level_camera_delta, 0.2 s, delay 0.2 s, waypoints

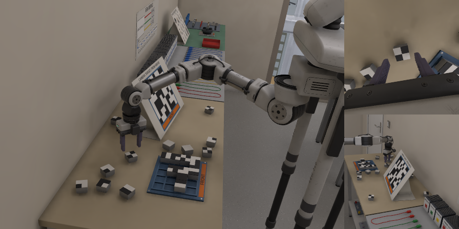R -112 744 1111, 1 100 0, 85 0 53, 60. Base. Camera 818, 3 47 88, 100 -7 0

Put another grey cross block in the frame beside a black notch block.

R500515500500499501500 B500500500
